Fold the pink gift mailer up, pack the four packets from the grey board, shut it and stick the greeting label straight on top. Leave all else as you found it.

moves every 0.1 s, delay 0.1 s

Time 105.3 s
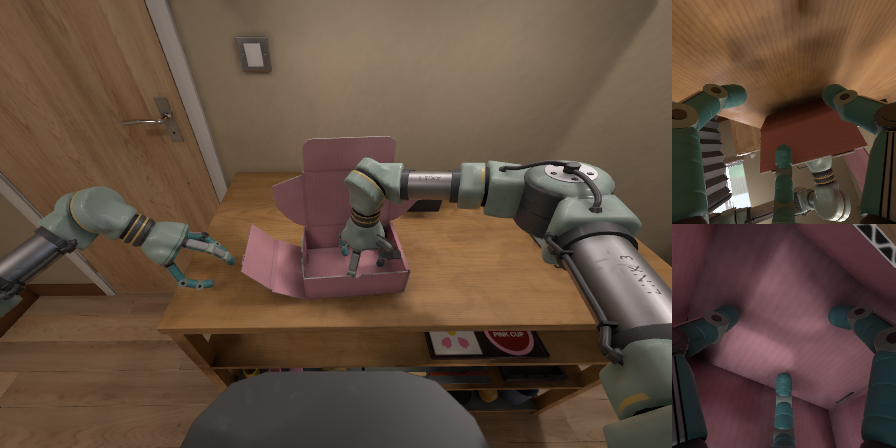C543 R512629355498600500401498485088t500448647i545526647m455526647e575557324 L432618346569572509477509597075t500546647i539477647m461477647e367585275 E499542

L512497502495499497500
Rt500497501 L525494504491498495500
L538492507486497492500
L544491508483497491500
L546490508482496491500
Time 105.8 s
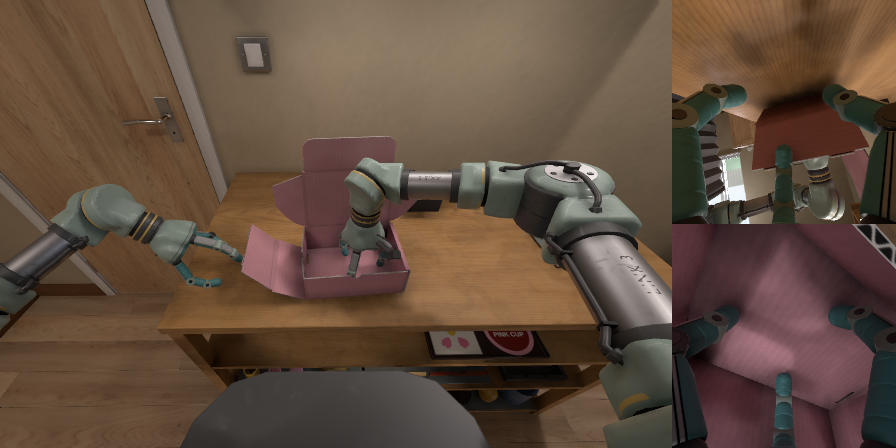C543 R512629355498600501401498485088t500448647i545526647m455526647e575557324 L437617347572569505476517596075t500546647i539477647m461477647e370587279 E499542

L547488508482496492500
L547487508483495493500
L547487508484495493500m499500500
Rt500497500i505509500 L548489507488495494500
L548493505493495495500
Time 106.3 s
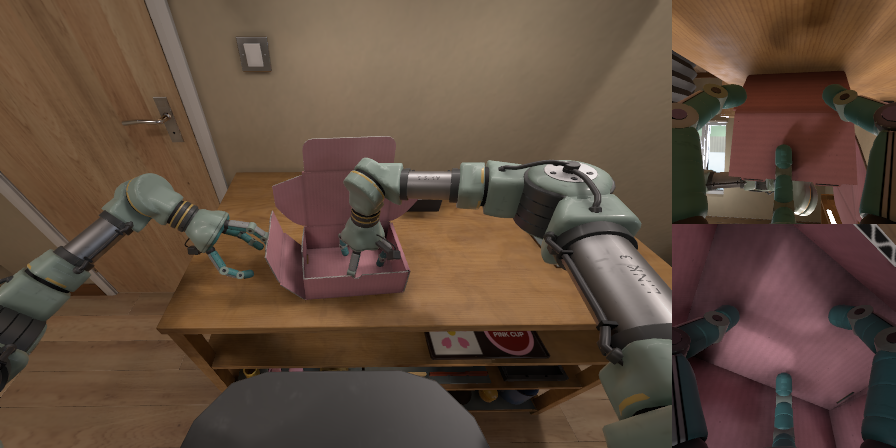C543 R512629355498600501401499485088t500448647i545526647m455526647e575557324 L455613350579561494475542587075t500546647i539477647m461477647e380591291 E499542

L547497504499493496500
Ri505509501 L545501502504491498500e519522504
L538504501506491503500
L530506500507492509500m498500499
L520507500506496515500
